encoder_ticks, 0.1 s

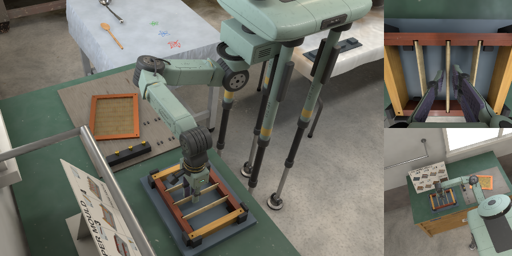R joints 7 107 -86 96 -72 92 90, 600 353 55, -1 0 -100, 0 -100 0, 19. Torso joints 571. Base. Camera 963 899 990, -38 -60 -70, -86 50 4
2127,3271,1067,3145,1233,3091,3075,19,571,0,0,2048

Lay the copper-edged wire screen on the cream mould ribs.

2126,3286,1082,3132,1249,3107,3069,31,571,0,0,2048
